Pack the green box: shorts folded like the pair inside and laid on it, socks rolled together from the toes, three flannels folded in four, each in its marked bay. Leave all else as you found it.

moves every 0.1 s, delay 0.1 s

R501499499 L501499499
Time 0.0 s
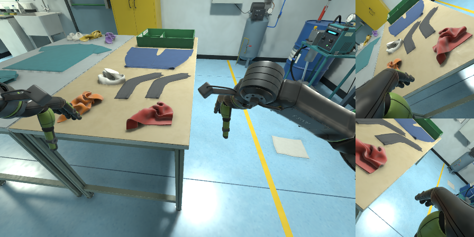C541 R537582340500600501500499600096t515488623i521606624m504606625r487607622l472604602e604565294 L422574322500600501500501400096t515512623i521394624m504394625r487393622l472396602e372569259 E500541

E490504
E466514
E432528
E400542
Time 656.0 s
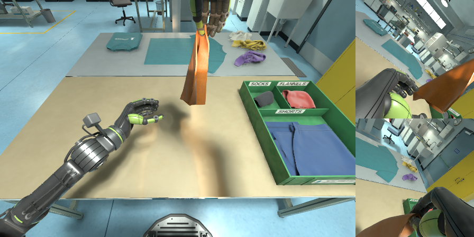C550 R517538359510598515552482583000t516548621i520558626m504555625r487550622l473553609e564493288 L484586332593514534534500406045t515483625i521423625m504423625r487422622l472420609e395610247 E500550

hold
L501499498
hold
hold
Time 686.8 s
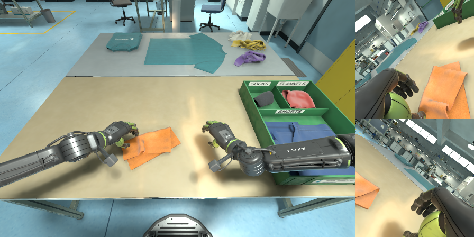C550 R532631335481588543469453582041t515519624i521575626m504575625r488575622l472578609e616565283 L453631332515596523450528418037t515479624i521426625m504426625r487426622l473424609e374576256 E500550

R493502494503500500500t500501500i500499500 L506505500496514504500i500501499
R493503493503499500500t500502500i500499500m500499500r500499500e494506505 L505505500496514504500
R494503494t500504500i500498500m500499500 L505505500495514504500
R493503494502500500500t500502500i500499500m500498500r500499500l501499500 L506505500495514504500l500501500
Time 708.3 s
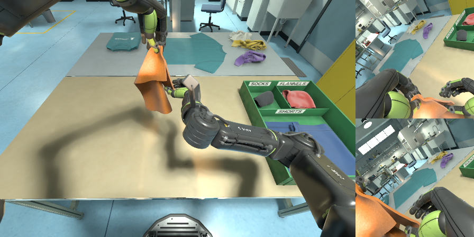C550 R496576349430528566569500573021t515529625i521565625m504565626r488566622l472568609e582592296 L487546349500600500458500409000t516455621i521440626m504444625r488449622l473447610e410526300 E500550

R497498501
R497498501i500499500
hold
hold
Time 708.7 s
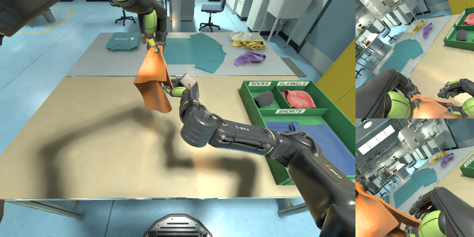C550 R495575349430528566569500573019t515529625i521564626m504564626r488564622l472567609e581592297 L487546349500600500458500409000t516455621i521440626m504444625r488449622l473447610e410526300 E500550

R500499498t500502500i500499500m500499500r500496500l500495500
Rt500507498i500496499m500498499r500494500l500493500
Rt500504500i500496500m500496500r500497500l501497500
Rt501510497i500495499m500497499r500497500l501497500
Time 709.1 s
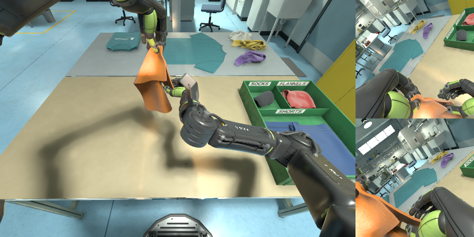C550 R495575349430528566569500573016t515532624i521563625m504563625r488561622l472563610e580592297 L487546349500600500458500409000t516455621i521440626m504444625r488449622l473447610e410526300 E500550

R500499498t500499500i500499500m500498500r500501500l500501500
Rt499498501
Rt499496501m500501500r500498500l500498500
Rt500505499i500497500m500499500r500496500l500495500
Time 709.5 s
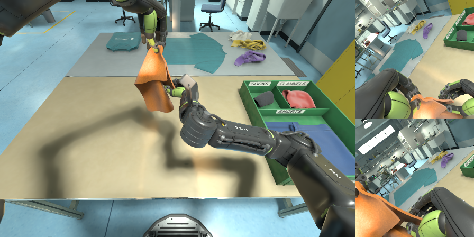C550 R495575349430528566569500573010t515534624i521560625m504560625r488560622l472562610e580592297 L487546349500600500458500409000t516455621i521440626m504444625r488449622l473447610e410526300 E500550

Rt500501500i500498500m500498500r500499500l500499500
R500499499t501509498i500496499m500498500r500498500l500498500
Rt500497501i500501500m500501500r500501500l500501500
Rt500505498i500497499m500499499r500496500l500496500
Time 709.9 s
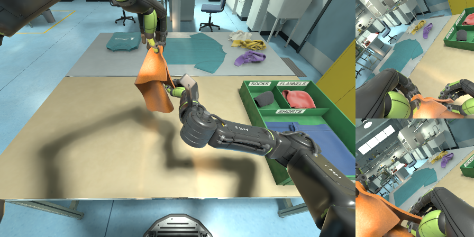C550 R495576349430528566569500573005t515538623i521557625m504559625r488557622l472559610e580592297 L487546349500600500458500409000t516455621i521440626m504444625r488449622l473447610e410526300 E500550

Rt501514494i499491497m500495498
R500498498t503526488i499485494m500492497
Rt504528486i499484493m500492497
hold
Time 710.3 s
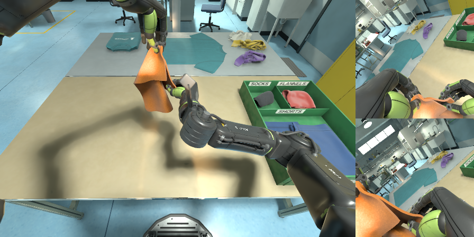C550 R495575349430528566569500573000t516541622i521555624m504555624r488554622l472555610e580592297 L487546349500600500458500409000t516455621i521440626m504444625r488449622l473447610e410526300 E500550

R500499499t503528485i499483493r500499500l500499500
Rt504529484i499482492m501493497r500498500
Rt504529484i498481492l500499500
Rt503529484l500499500
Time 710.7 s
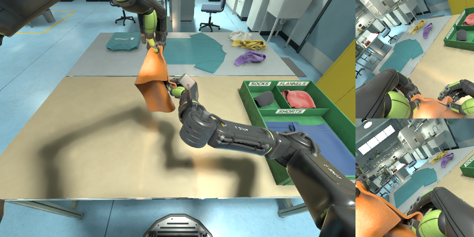C550 R494575349430528566569500573000t518544622i527555624m504554623r488552622l472554610e580592297 L487546349500600500458500409000t516455621i521440626m504444625r488449622l473447610e410526300 E500550

Ri491484493m500493497r500499500l500499500
Rt502528484m500492497l501498500
Ri494482492r500499500
Ri501480491 Li499523490
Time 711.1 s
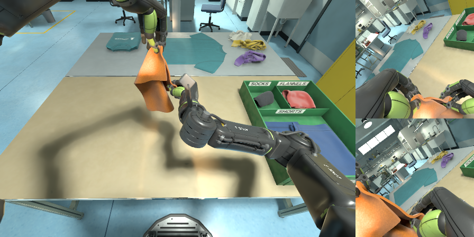C550 R494575349430528566569500573000t513546621i519555625m503555624r488551622l472553610e580592297 L487546349500600500458500409000t516455621i521440626m504444625r488449622l473447610e410526300 E500550

Rt507528485
Rm501490495r500499500
Rt506528484 Lt505472485
Ri499479490
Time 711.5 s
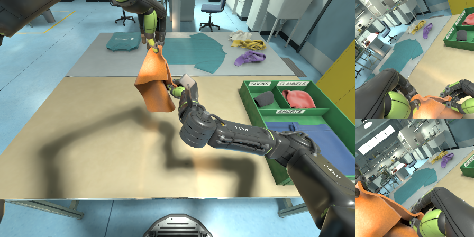C550 R494575349430528566569500573000t513546622i521556625m503556625r488550622l473552610e580592297 L487546349500600500458500409000t514455621i516439626m504444625r488449622l473447610e410526300 E500550

hold
Lt505472484i503525490m501510495
hold
Ll500501500
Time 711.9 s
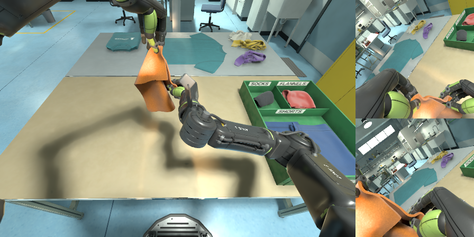C550 R495575349430528566569500573000t513546622i521556625m503556625r488550622l473552610e580592297 L487546349500600500458500409000t515455622i518439626m504444625r488449622l473447610e410526300 E500550

hold
Lm501511495r500501500
hold
hold
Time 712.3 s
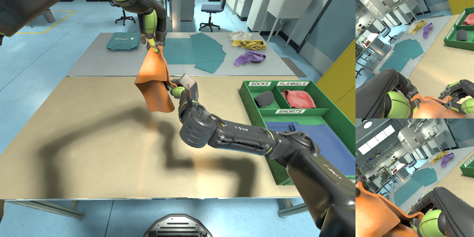C550 R495575349430528566569500573000t513546622i521556625m503556625r488550622l473552610e580592297 L487546349500600500458500409000t516455622i519439626m504444625r488449622l473448610e410526300 E500550

hold
Lt504471484
hold
hold
R505496500499498497500 L499500499500499499500i501526489
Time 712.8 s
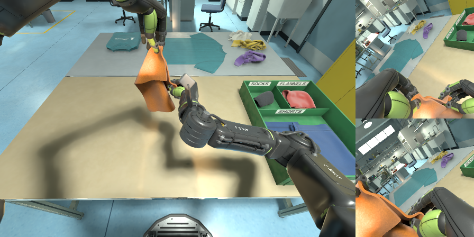C550 R495575349430528566569500573000t513546622i521556625m503556625r488550622l473552610e580592297 L487546349500600500458500409000t516455622i519439626m504444626r488450622l473448610e410526300 E500550

R510493501497496494500 L498501499499498497500
R513491502497495492500e518482503 L497502500499498496500
R513492502496495492500e518481503 L497502500499498496500t504471483
R512491502496495492500 L497502500498497496500
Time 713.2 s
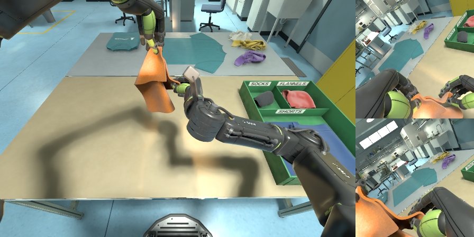C550 R498574350429535562565498576000t513546622i521556625m503556625r488550622l473552610e584587298 L486546350504600499460501409000t516455622i519439626m504444626r488450622l473448610e408527300 E500550

R511490501496495492500 L497502499498497496500
R510489502496495491500 L497502499499497496500
R510488502496495491500 L497501500499498496500
R509488502496495492500 L497501500499498496500
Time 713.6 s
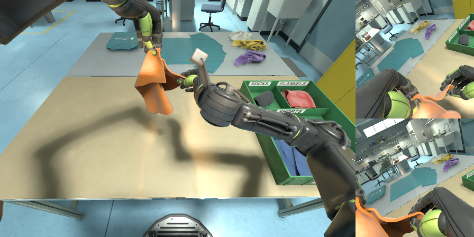C550 R502570350430547554559495581000t513546622i521556625m503556625r488550622l473552610e590580299 L485548350510599497463501407000t516455622i519439626m504444626r488450622l473448610e406529299 E500550

R508488502496495492500 L497502500499497496500
R507488502497495492500 L497503500499497496500
R507488501497495492500 L497502500498498496500
R506487501496495492500e504480503 L497502499498498496500
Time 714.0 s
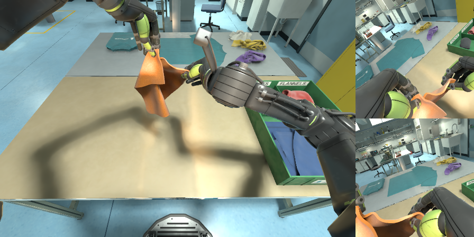C550 R506567351433557547553493585000t513546622i521556625m503556625r488550622l473552610e594573299 L484549350515599496467501406000t516455622i519439626m504444626r488450622l473448610e404531298 E500550

R505486502496495492500e505480503 L497502499499497496500
R505487502496495492500 L497502500499497496500
R504487501496495492500 L497502500499498496500
R504486501496495492500 L497502500499498496500
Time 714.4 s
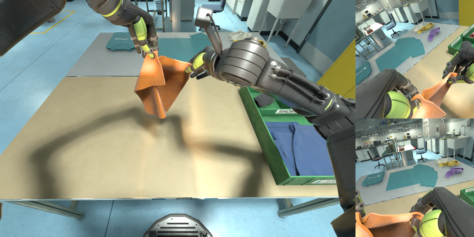C550 R508562352438569537545492589000t513546622i521556625m503556625r488550622l473552610e595565301 L483550351522597494471501404000t516455622i519439626m504444626r488450622l473448610e401534298 E500550

R503485501496495492500 L497502500499497496500
R502485501497495492500 L497502500498497496500
R502485502497495491500 L497502499498497496500
R501485502496495491500 L497502499499497496500
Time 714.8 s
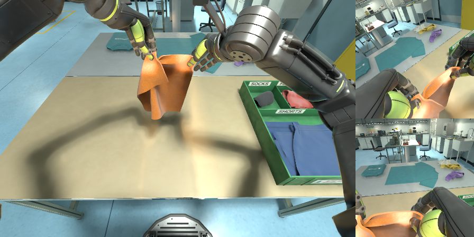C550 R510556353444578529537492593000t513546622i521556625m503556625r488550622l473552610e594558302 L482552351528596493474501403000t516455622i519439626m504444626r488450622l473448610e399536297 E500550

R500484501496495492500 L496502500499498496500
R499484501496495492500 L496502500499498496500
R500485501497495492500 L496502500499497497500
R501489500498497495500 L497501500499498498500
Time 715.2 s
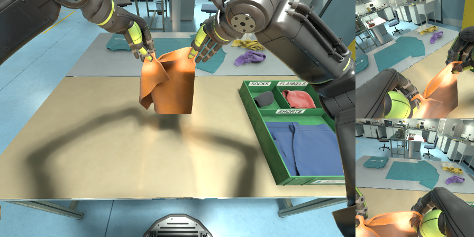C550 R510551354453586519529494596000t514546622i521556626m503556625r488550622l473552610e590550305 L481553351535593492477501403000t516455622i519439626m504444626r488450622l473448610e397538295 E500550

hold
L499500499
hold
hold
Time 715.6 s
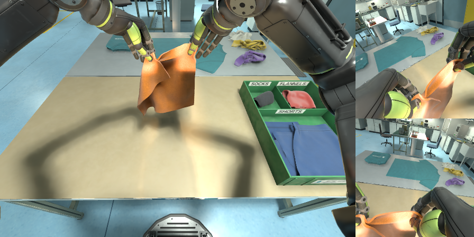C550 R510549354456588516525495597000t514546621i521556626m503556625r488550622l473552610e589547305 L481553352537592492479500402000t516455622i519439626m504444626r488450622l473448610e396539295 E500550

hold
hold
hold
Lt503475487i500523491m501510495r500499500
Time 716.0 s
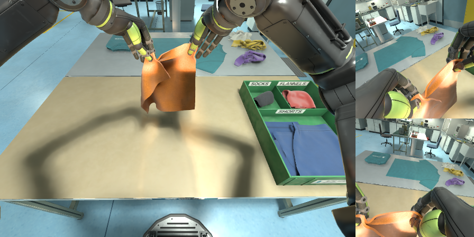C550 R510548354456588516525495597000t514546621i521556626m503556625r488550622l473552610e589547305 L481553352537592492479500402000t516455622i519439626m504444626r488450622l473448610e396539295 E500550

Lt501489495i501515495m501505497r500496500l500496500
Lt500505501i502506498m500500499r500493500l500495500
Lt499509502i502503499m500499499r500493500l500495500
Lt498509502i501504498m500499499l500495500
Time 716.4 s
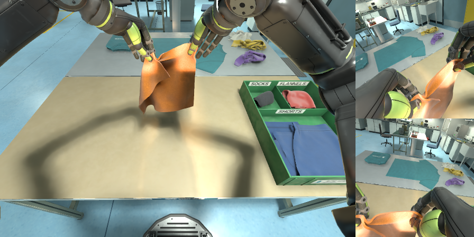C550 R510548354456588516525495597000t514546621i521556626m503556625r488550622l473552610e589547305 L481553352537592492479500402000t517456622i521439627m504443626r488446622l473445609e396539295 E500550

Lt498507502
R500499499 Lt499506500i500497499m500496500r500496500l500494500
Lt500503500i500496500l500496500
hold
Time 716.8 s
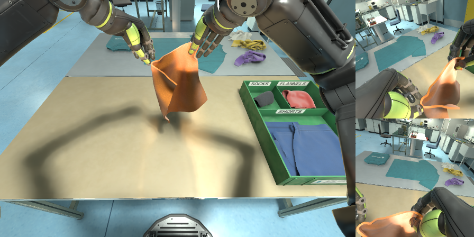C550 R510548354456588517526495596000t513546621i521556626m503556625r488550622l473552610e589547305 L480553352537593492479500402008t515466625i522443625m504442625r488442622l473440609e396539295 E500550

Lt500501500i500498501m500498500r500498500l500498500
Lt500503500i500496501m500497500r500496500l500496500
hold
Lr500498500
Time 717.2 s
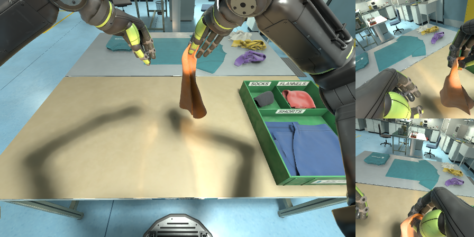C550 R510548354456588517526495596000t513546621i521556626m503556625r488550622l473552610e589547305 L480553352537593492479500402015t515468624i521439625m504438625r488438622l473436610e396539295 E500550

hold
Lt500503500i500497500m500496500r500497500l500497500
hold
hold
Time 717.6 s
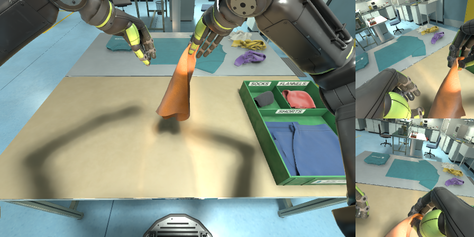C550 R510548354456588517526495596000t513546621i521556626m503556625r488550622l473552610e589547305 L480553352537593492479500402021t515471624i521435626m504435625r488435622l473432610e396539295 E500550

Lm500500501
Lt500504500i500496500m500496500r500496500l500496500
hold
hold
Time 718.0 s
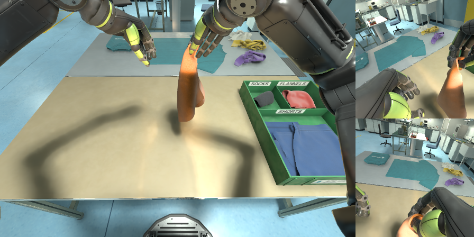C550 R510548354456588517526495596000t513546621i521556626m503556625r488550622l473552610e589547305 L480553352537593492479500402026t515474624i521433626m504433626r487432622l473430610e396539295 E500550

Lt501501500i499500500m500500501r500500499l500500499
Lt501504500i500496500m500497500r500496500l500497500
Lr500496500
Lt500503500l500497500
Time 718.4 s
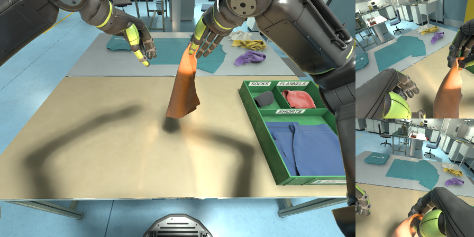C550 R510548354456588517526495596000t513546621i521556626m503556625r488550622l473552610e589547305 L480553352537593492479500402034t515478624i521429626m504429626r487428621l472426609e396539295 E500550

hold
hold
hold
hold
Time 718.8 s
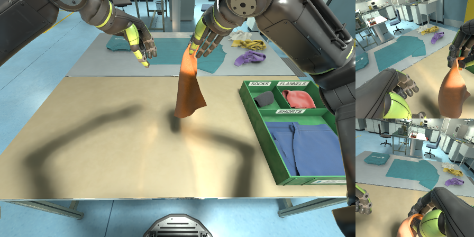C550 R510548354456588517526495596000t513546621i521556626m503556625r488550622l473552610e589547305 L480553352537593492479500402040t515480624i521425626m504426625r487425622l472423609e396539295 E500550

L502499499
hold
hold
L501499498
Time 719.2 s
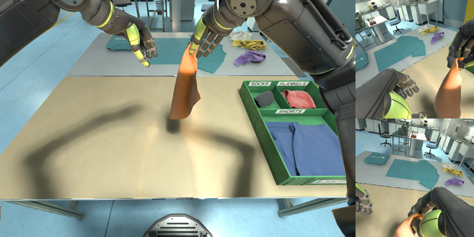C550 R510548354456588517526495596000t513546621i521556626m503556625r488550622l473552610e589547305 L481553352537593492479500402040t515480624i521425626m504426625r487425622l472423609e396539295 E500550

hold
hold
hold
hold
